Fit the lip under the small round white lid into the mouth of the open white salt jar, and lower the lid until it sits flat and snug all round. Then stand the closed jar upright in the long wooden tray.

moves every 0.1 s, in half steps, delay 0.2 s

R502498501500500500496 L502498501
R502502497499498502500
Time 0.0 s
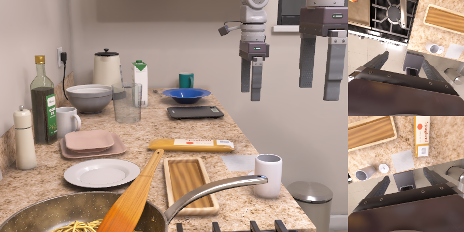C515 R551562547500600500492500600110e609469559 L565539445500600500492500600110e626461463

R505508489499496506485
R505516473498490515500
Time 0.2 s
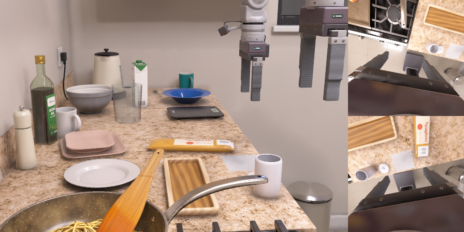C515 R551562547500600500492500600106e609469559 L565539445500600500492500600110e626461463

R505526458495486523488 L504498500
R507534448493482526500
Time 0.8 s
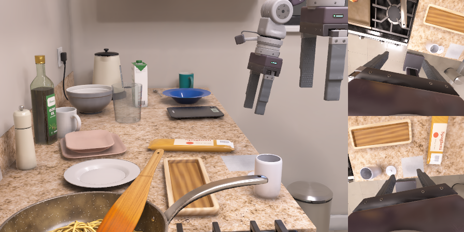C515 R552570536481598494478501598070e614465555 L565539445500600500492500600110e626461463

R504536448489482533488
R504538453489482533500
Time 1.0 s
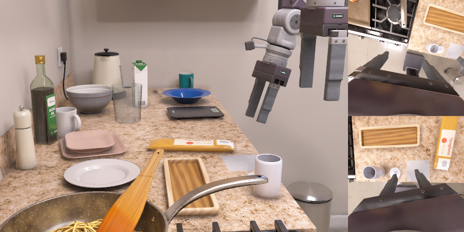C515 R552575530470595490471501596057e615465552 L565539445500600500492500600110e626461463

R505540451489484533497
R505550451491486522500
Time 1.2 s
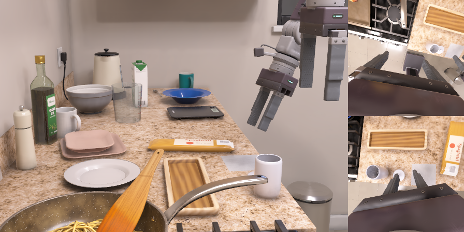C515 R552579523458589482463501593045e615466550 L565539445500600500492500600110e625461463

R505566451495488511500
R504568460498490503500
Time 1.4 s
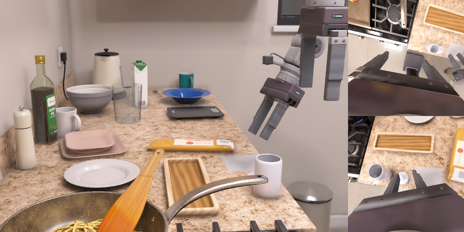C515 R553584518450584477458500591042e613469547 L565539445500600500492500600110e625461463

R502552478
R501528494
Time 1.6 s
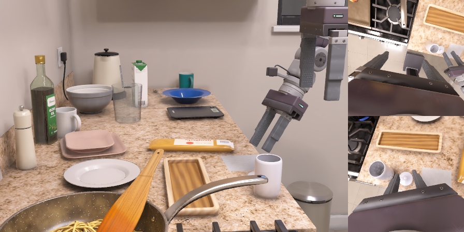C515 R553591513449582474454499589042e610474543 L565539445500600500492500600110e626461463

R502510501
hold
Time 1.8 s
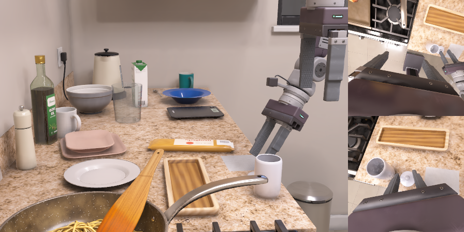C515 R553596511449582473453500588042e607480540 L565539445500600500492500600110e626461463

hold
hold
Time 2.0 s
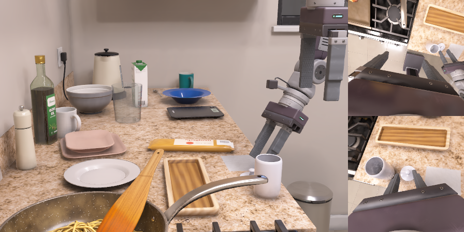C515 R553597511449582473453500588042e607481540 L565539445500600500492500600110e626461463

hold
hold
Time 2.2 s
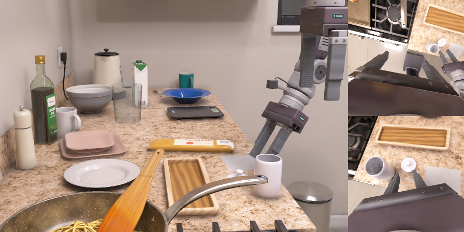C515 R553597511449582473453500588042e606481540 L565539445500600500492500600110e626461463

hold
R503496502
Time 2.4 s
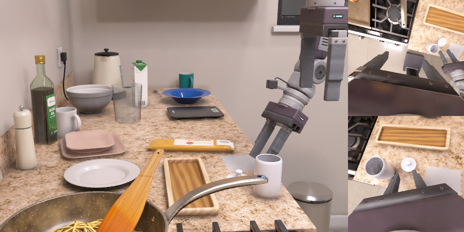C515 R553597511449582473453500588042e606481540 L565539445500600500492500600110e626461463

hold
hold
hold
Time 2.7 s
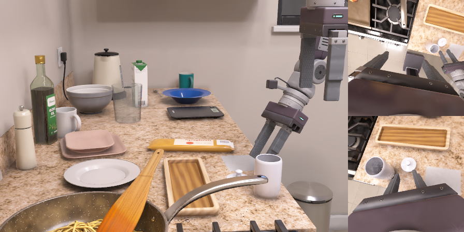C515 R553597511449582473453500588042e607481540 L565539445500600500492500600110e626461463

R487494499
R470490495500502500500
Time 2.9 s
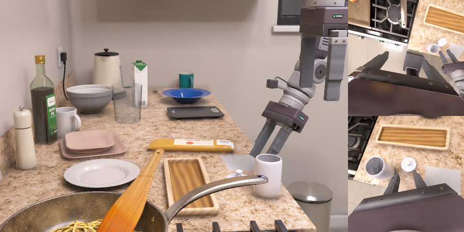C515 R553597511449582473453500588042e607481540 L565539445500600500492500600110e626461463

R447494490
R436504486500504500495
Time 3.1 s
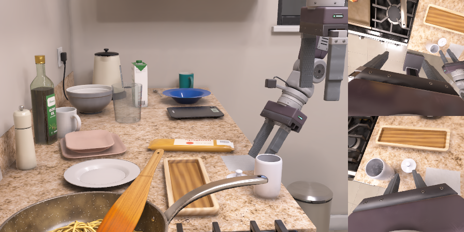C515 R551596511449582473453500588042e606481540 L565539445500600500492500600110e626461463

R445522487
R465538492499502502493
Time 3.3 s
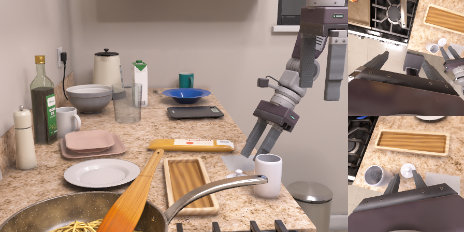C515 R545596509449582474454500589042e605482540 L565539445500600500492500600110e626461463

R483542497
R496536500
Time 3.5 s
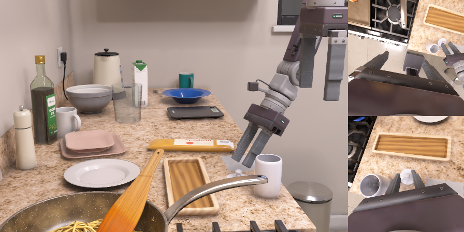C515 R540598508449582474455500589037e603486540 L565539445500600500492500600110e626461463

R502520501
hold
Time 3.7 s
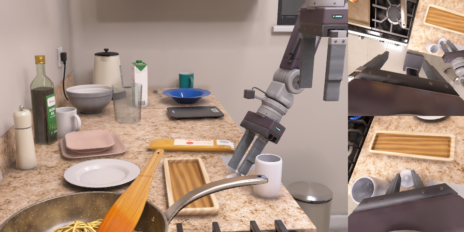C515 R538604507449582474455500589035e601491539 L565539445500600500492500600110e626461463

hold
R502498501500500500465
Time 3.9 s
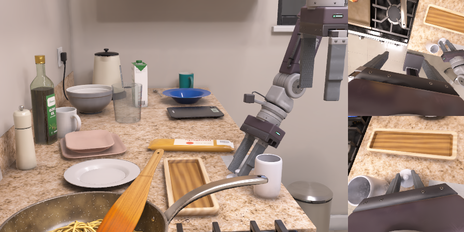C515 R538605507449582474455500589035e601494539 L565539445500600500492500600110e626461463

hold
hold
hold
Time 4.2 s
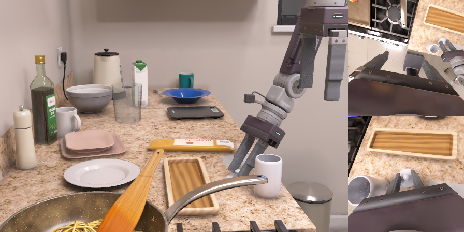C515 R538605507449582474455500589035e601494539 L565539445500600500492500600110e626461463

hold
hold
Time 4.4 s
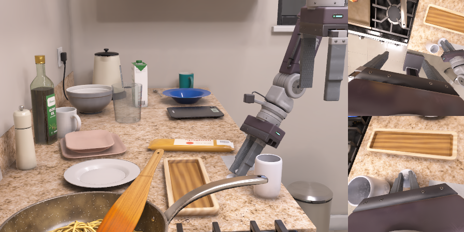C515 R538605507449582474455500589017e601494539 L565539445500600500492500600110e626461463

R503496502
R503484502
R503466499
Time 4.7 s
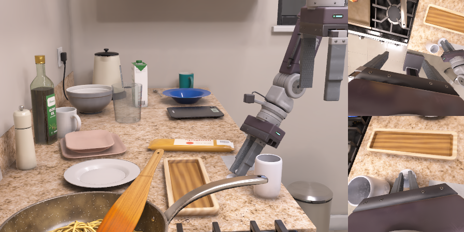C515 R538605507449582474455500589017e601494539 L565539445500600500492500600110e626461463

R506436494500498500500
R511408490
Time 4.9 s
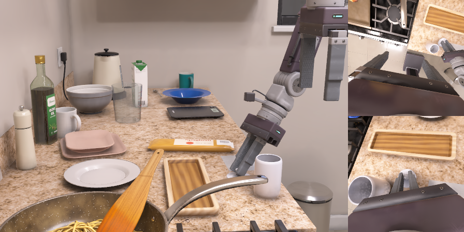C515 R538603507449582474455500589017e601493539 L565539445500600500492500600110e626461463

R517394485500496500500
R524394473500492500500
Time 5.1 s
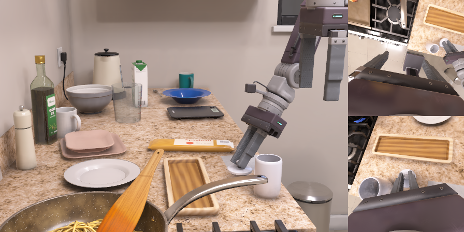C515 R538596506449582474454500589017e603488539 L565539445500600500492500600110e626461463

R541416450500486500500
R553444430500482500500
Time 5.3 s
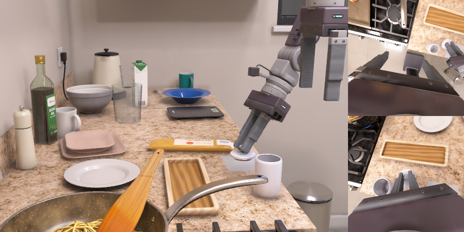C515 R540585505449582473453500588017e607480541 L565539445500600500492500600110e626461463

R555478428500482500500
R548504438500484500500
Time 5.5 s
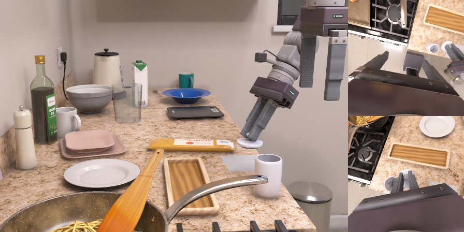C515 R544577499450582470448500586017e612473541 L565539445500600500492500600110e626461463

R533520459500490500500
R518524478500494500500
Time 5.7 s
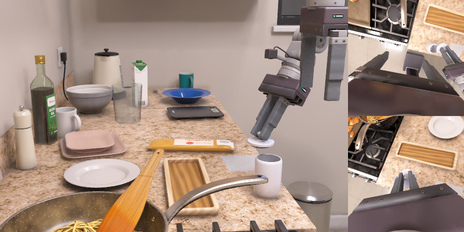C515 R550576492452582468443500582017e615471538 L565539445500600500492500600110e625461463

R509514494
R504504500
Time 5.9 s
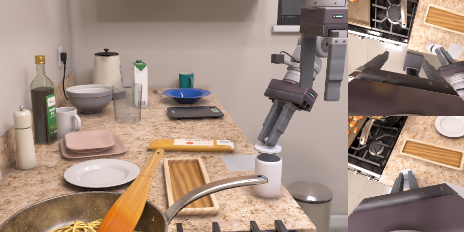C515 R552579488454582466441499580017e616472536 L565539445500600500492500600110e625461463

hold
hold
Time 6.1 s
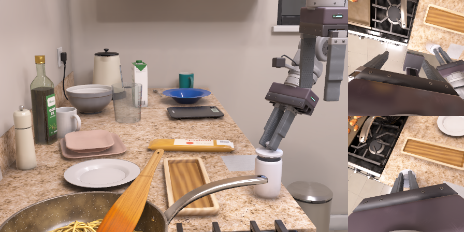C515 R553580488454582466440499580017e615474535 L565539445500600500492500600110e625461463

R502498501
R502502501
R500506500
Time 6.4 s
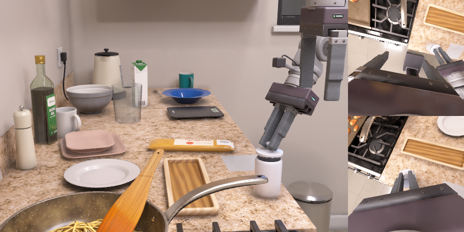C515 R553580488454582466440499580017e615474535 L565539445500600500492500600110e626461463

R502510501
R502510501
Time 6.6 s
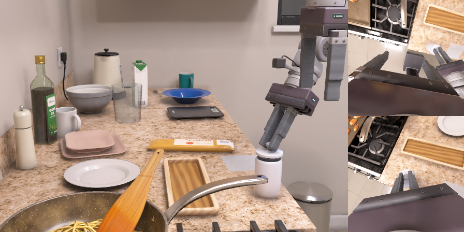C515 R553581488454582466440499580017e615474535 L565539445500600500492500600110e626461463

R503510502
R503510502
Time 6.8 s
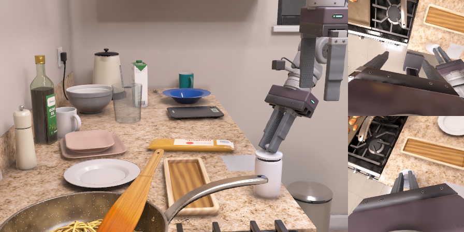C515 R552582488454582466440499580017e615475534 L565539445500600500492500600110e626461463

R503510502
R503508502
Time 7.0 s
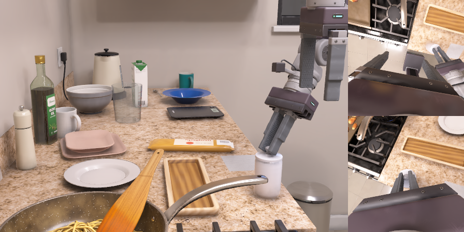C515 R552583488454582466440499580017e614476534 L565539445500600500492500600110e626461463

R501498503
hold
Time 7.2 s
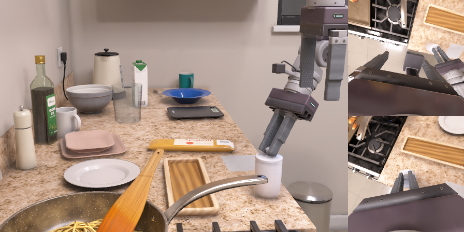C515 R553583487454582466440500580017e614476534 L565539445500600500492500600110e626461463

R501498503
hold
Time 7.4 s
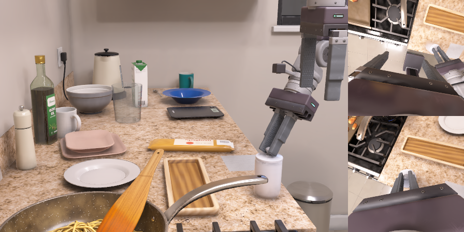C515 R553583487454582466440500580017e614476534 L565539445500600500492500600110e625461463

R503498502
hold
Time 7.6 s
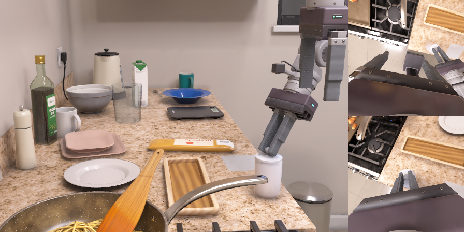C515 R552583487454582466440500580017e614476534 L565539445500600500492500600110e625461463

R503498502500500500540
R501498503500500500540
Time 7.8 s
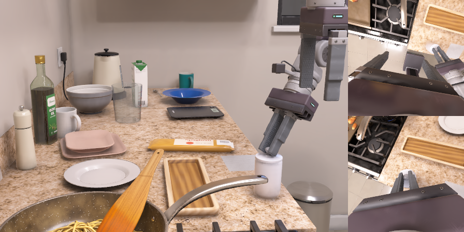C515 R552583487454582466440500580017e614476534 L565539445500600500492500600110e626461463

R501498503500500500540
R502498501500500500532
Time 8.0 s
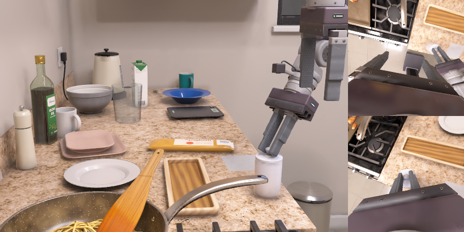C515 R553583488454582466440499580037e614476534 L565539445500600500492500600110e626461463

hold
hold
